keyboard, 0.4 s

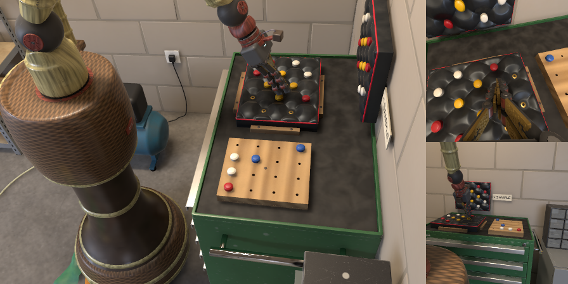R 115 848 963, 47 87 -18, -36 0 -93, 0. Camera 899, -8 74 67, 99 11 0

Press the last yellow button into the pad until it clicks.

> a2 f14
